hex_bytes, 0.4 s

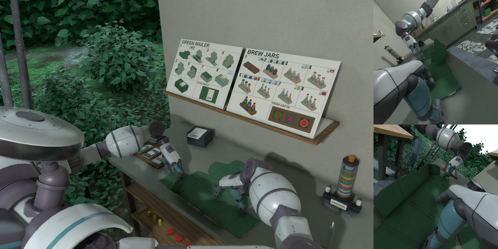R 123 897 965, -1 100 3, -69 -3 72, 119, tips 22 -14 151, 30 130 154, 6 130 154. L -123 914 1193, 8 99 -8, -67 11 74, 28, tips 25 -24 134, 25 -90 135, 8 -54 93. Camera 918, -3 46 89, 100 7 0

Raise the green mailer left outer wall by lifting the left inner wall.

8007FD8008008008010088018207FC80080080080480D8057FF7EF7A4800800801E3D8007E37ED800800800800800800
